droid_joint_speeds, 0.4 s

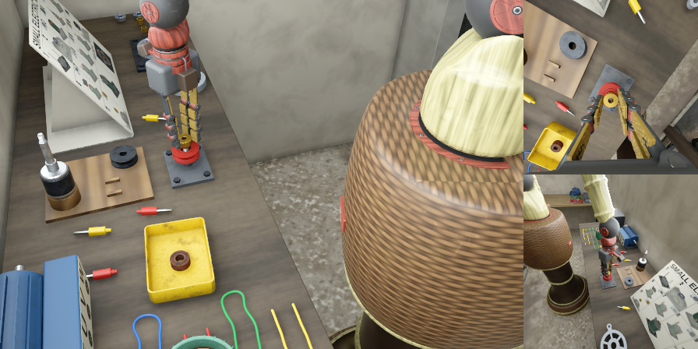R joints 26 28 38 91 -1 22 -167, 510 -230 90, 0 -1 -100, -62 -78 0, 29. Torso joints 353. Camera 309 561 699, 4 -74 -67, -100 -4 -1

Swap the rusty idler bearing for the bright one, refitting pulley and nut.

[0.01, 0.03, 0.02, -0.01, 0.03, -0.04, 0.26, 0.84, 0.000]
